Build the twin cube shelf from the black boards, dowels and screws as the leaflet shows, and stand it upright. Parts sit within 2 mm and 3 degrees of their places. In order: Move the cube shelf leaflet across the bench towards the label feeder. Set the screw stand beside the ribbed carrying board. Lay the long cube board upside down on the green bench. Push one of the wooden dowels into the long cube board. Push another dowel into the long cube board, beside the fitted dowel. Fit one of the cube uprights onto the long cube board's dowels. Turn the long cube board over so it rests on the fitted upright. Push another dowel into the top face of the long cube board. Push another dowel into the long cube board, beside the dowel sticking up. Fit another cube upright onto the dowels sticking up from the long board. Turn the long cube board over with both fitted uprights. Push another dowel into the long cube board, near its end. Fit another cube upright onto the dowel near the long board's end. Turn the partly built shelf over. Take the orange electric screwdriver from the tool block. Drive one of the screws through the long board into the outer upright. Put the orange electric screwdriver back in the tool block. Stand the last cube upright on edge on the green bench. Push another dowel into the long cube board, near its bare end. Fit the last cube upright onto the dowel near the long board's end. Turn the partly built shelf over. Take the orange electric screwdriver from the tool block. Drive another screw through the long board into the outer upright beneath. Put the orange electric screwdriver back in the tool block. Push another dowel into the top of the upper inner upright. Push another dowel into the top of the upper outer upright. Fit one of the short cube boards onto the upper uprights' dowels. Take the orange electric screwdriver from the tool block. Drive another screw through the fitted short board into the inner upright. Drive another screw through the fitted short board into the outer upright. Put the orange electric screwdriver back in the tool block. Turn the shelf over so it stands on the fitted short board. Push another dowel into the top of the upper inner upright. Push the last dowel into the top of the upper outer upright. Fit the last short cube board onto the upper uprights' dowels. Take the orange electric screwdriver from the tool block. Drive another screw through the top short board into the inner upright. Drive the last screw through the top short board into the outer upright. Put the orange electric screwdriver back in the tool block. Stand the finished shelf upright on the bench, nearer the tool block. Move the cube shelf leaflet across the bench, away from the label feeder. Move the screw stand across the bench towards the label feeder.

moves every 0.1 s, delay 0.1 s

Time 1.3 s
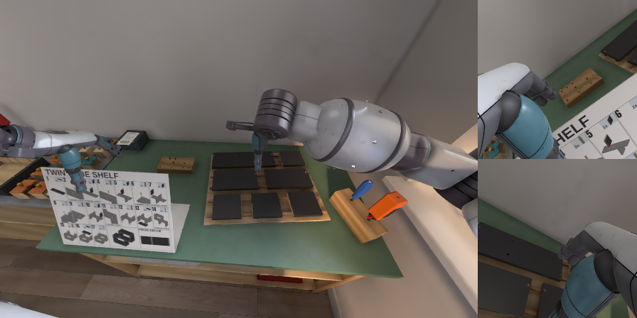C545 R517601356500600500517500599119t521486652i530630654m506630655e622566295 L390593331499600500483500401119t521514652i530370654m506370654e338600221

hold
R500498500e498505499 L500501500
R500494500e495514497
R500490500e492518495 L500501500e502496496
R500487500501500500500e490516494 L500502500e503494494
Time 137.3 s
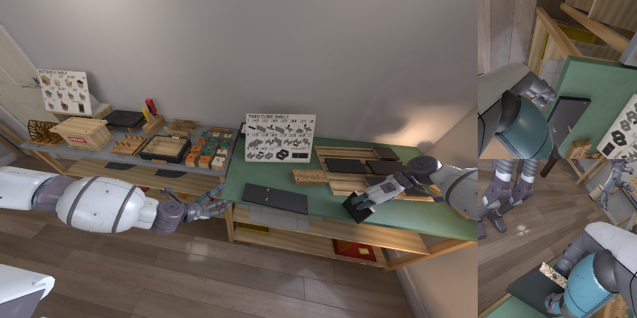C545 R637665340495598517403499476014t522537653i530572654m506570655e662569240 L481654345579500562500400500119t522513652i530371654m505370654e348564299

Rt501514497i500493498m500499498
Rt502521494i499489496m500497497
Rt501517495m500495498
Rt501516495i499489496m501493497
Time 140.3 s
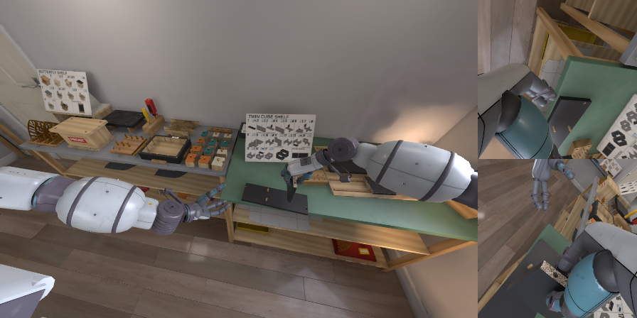C545 R556645359502599516401499514010t522541653i529571654m506570654e653568265 L480654345579500562500400500119t522513652i530371654m505370654e348564299

R452497511501506500500e481504530
R461504508501505500500e483506524
R471509506501504500500e486507518
R483511504e491506510
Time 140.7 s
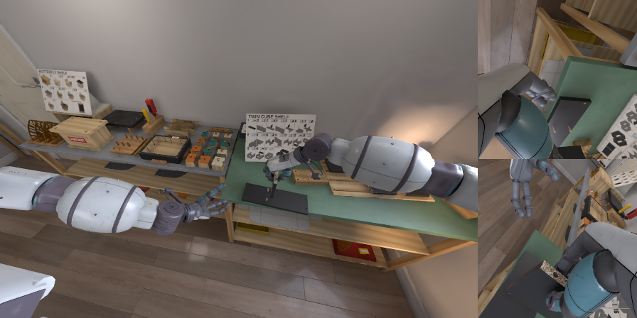C545 R538646363504599516403500523010t522541653i529571654m506570654e645570277 L481654345579500562500400500119t522513652i530371654m505370654e349564299

R492512501500501501500i500489496m500494498
R498508500
R500503500
R500501500501500500500
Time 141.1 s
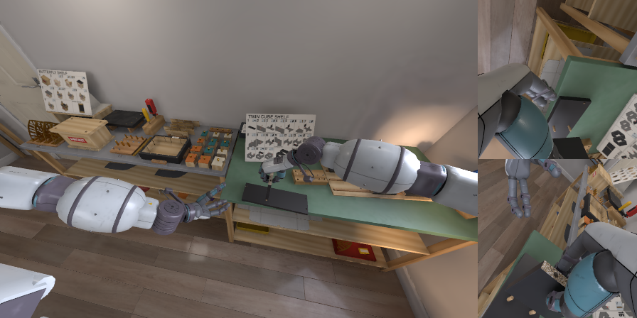C545 R534650364503599516403499524010t522540653i529571654m506570654e642572280 L481654345579500562500400500119t522513652i530371654m505370654e348564299

hold
R500500500
hold
hold
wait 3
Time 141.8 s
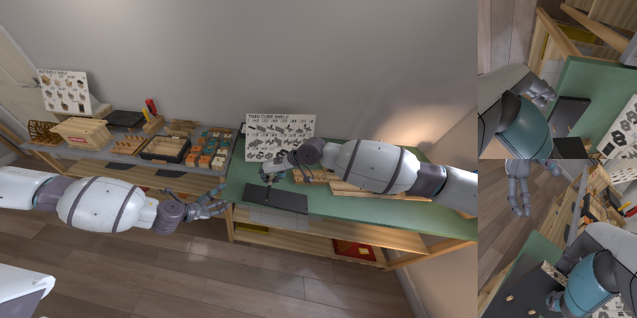C545 R534650364503599517403499524010t522540653i529571654m506570654e642573280 L481654345579500562500400500119t522513652i530371654m505370654e348564299

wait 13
R500503499500499500500
R501507499
R501510499501499500500
R501509499501499501500
R500507499
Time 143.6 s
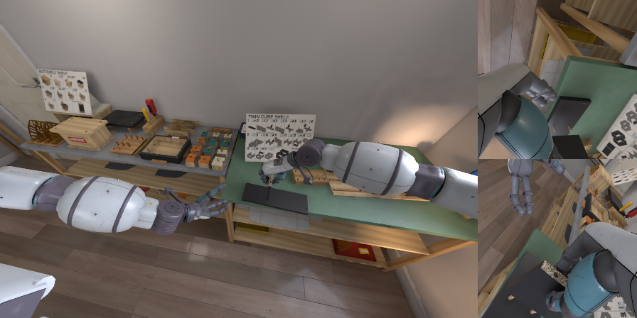C545 R535653364503598518403499523010t522540653i529571654m506570654e642574280 L481654345579500562500400500119t522513652i530371654m505370654e348564299

R500504499
R500501500500499500500
R500500500
hold
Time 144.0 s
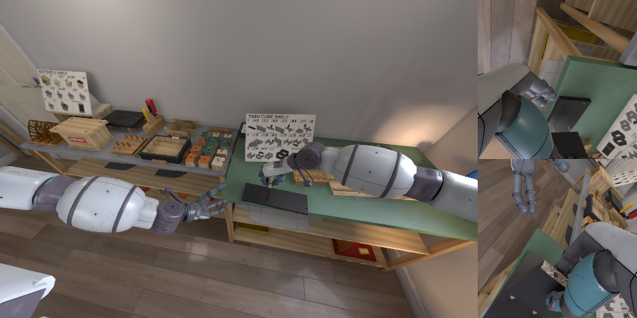C545 R535654364502598518402498522010t522540653i529571654m506570654e642575279 L481654345579500562500400500119t522513652i530371654m505370654e348564299

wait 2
R500500500
R499501500
R499502500
R500503500
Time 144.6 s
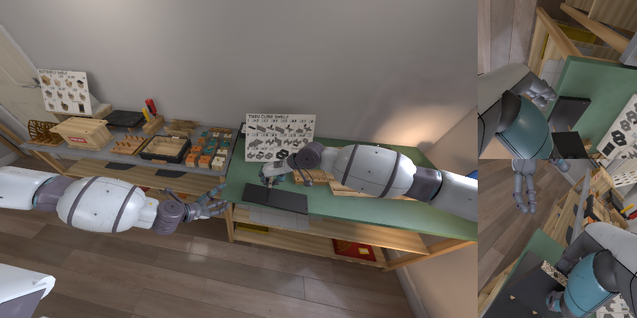C545 R534655364502598518402498522010t522540653i529571654m506570654e642575280 L481654345579500562500400500119t522513652i530371654m505370654e348564299

R500504500
R500504500
R500505500
R500505500
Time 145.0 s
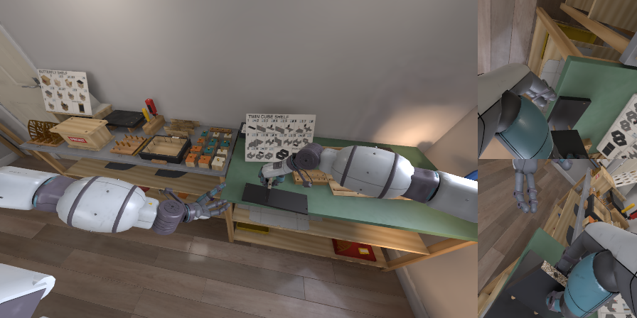C545 R534656364502598518402498522010t522540653i529571654m506570654e642576280 L481654345579500562500400500119t522513652i530371654m505370654e348564299

R500506500
R501507499
R501507499
hold
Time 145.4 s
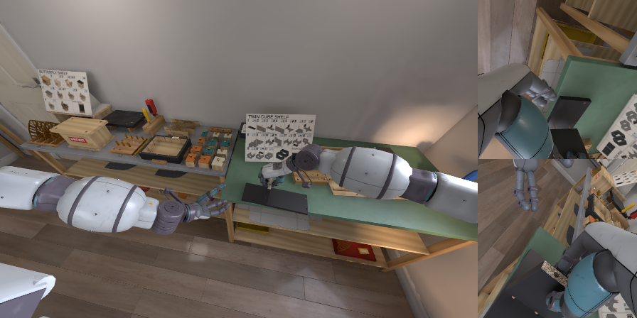C545 R534657364502598518402498522010t521540653i529570654m506570654e641577280 L481654346579500562500400500119t522513652i530371654m505370654e348564300

R500506500
hold
hold
hold
R501505500500500500500
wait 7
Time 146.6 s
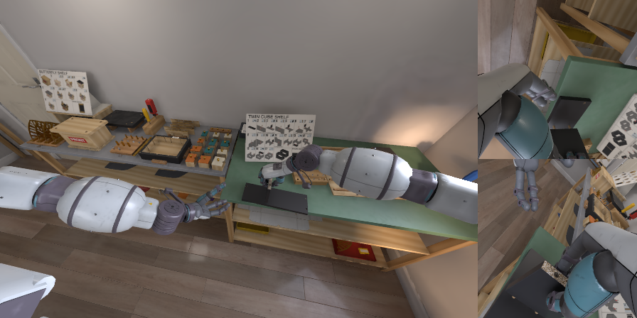C545 R534658364502598518402498522010t521540652i529570654m506570654e642577280 L481654346579500562500400500119t522513652i530371654m505370654e348564300

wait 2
Rt502520494i500487495m500493496
R500506500t504532487i500479491m500488494
R500507500t505537484i499476489m501487493
R500509500t505538484i499476489
R501511499i495477490m501487494
R501513498
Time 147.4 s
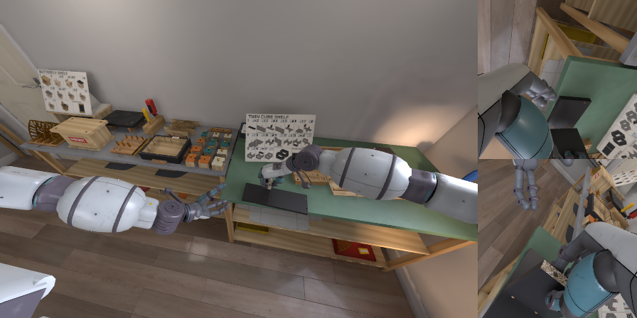C545 R534658364502598518402498522009t521541652i530570654m507570654e641577280 L481654346579500562500400500119t522513652i530371654m505370654e348564300

R500514500t506538483i502476489m500487494
R500515501
hold
hold
